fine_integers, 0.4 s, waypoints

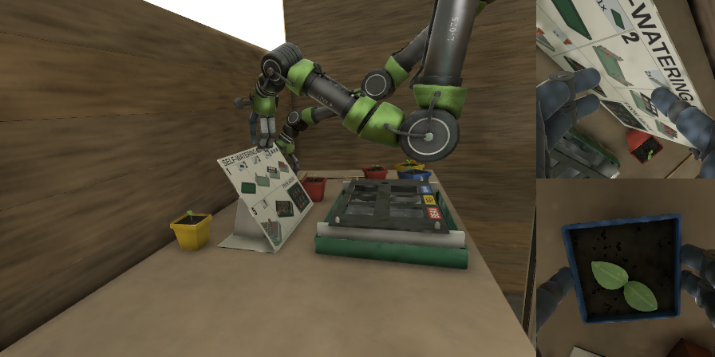R 770 -157 86, 12 -12 -98, -68 -73 0, 80, tips 0 -48 146, 12 48 147, -12 49 147. L 560 245 273, 33 -9 -94, 85 -41 34, 41, tips 0 29 145, 12 -28 147, -12 -28 147. Base. Camera 18 884 356, 61 -76 -22, -79 -61 -9
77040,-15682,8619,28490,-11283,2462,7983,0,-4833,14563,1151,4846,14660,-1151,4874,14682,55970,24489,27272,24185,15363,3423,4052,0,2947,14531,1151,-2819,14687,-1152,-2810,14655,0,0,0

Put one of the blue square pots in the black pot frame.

76213,-15351,11303,28761,-10739,2534,6532,0,-3695,14554,1151,3772,14657,-1152,3898,14680,55984,24488,27256,24180,15360,3430,4062,0,2993,14536,1152,-2857,14658,-1152,-2855,14666,6,-4,-2
